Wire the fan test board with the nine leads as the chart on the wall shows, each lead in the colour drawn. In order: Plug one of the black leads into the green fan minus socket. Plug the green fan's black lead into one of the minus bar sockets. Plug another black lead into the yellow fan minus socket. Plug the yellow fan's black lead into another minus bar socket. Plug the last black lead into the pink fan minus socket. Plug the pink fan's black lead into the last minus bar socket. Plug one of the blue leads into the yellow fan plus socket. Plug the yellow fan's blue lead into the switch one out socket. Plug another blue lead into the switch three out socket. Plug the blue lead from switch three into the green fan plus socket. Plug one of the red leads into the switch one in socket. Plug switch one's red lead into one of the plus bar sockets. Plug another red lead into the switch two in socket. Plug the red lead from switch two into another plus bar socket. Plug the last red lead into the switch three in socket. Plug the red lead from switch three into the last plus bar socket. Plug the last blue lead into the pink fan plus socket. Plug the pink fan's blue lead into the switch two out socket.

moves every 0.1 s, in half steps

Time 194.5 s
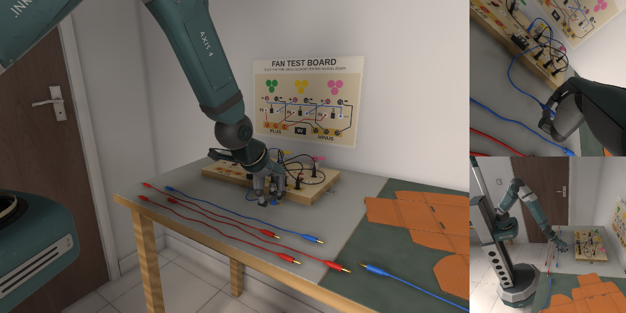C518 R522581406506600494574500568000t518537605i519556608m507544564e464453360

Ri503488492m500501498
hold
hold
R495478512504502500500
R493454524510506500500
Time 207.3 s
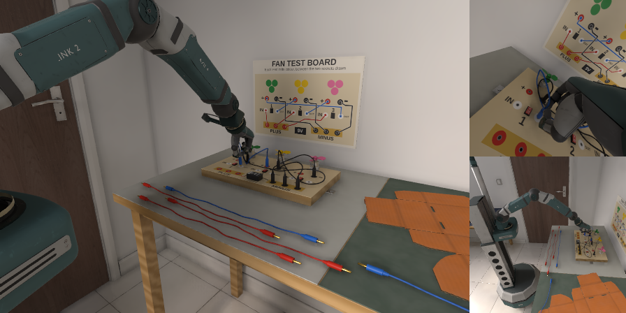C518 R505576483490599511567498575000t517537605i519554607m506544563e456477391

R502546494496500502500
hold
R502546494
hold
hold
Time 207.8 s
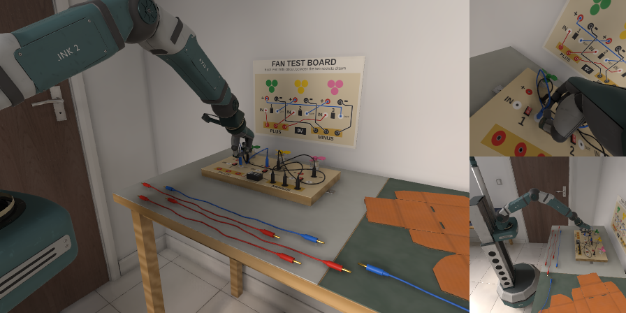C518 R505576483490599512567498574000t517537605i519554607m506544563e456477391

R500524498498500502500t503518490i504482489
R500504500500500500500t501507497i501493497
R500500502t500499500i500501500
Rt500496500i500503499
R498504500498500500500t500494500i499506499
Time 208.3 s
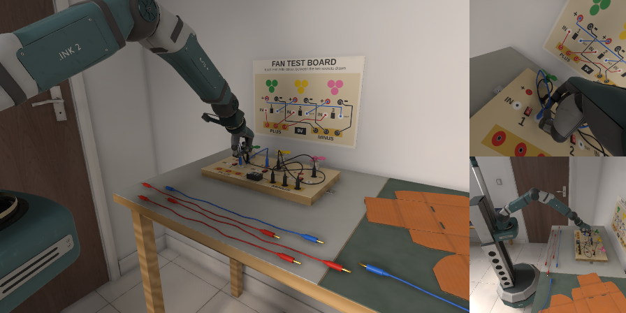C518 R505576483490599512567498574000t517537605i519553607m506544563e456476391

R498506498t501492502i499509501m500499505
R498504498496498500500t501497501m500499506
Rm500500506
R500502500498500500500m500500506
Rm500500505
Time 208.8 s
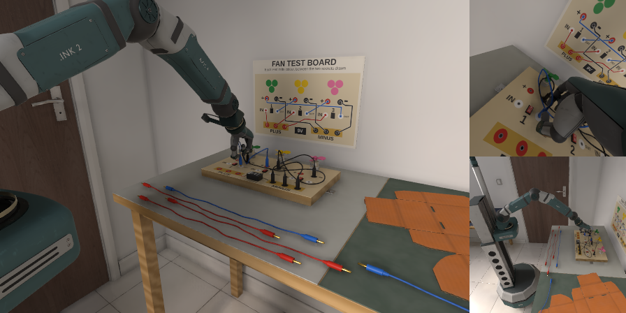C518 R504577483490599509566500575007t518531606i518563608m506544570e456476391

Rm500500504
hold
hold
R498498502500500500500m500500501
R496496504
hold
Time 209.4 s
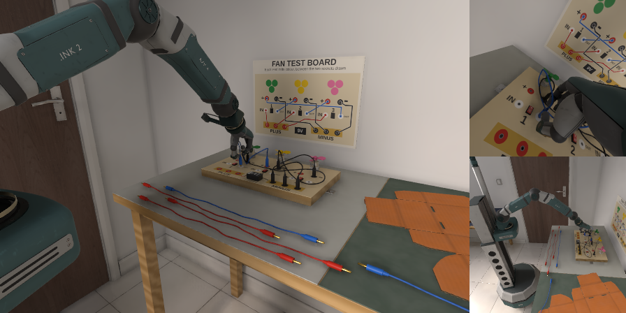C518 R504577483490599509566500575007t518531606i518563608m506543574e456476391

hold
hold
Rt500505500i500495500
hold
hold
Ri501495500
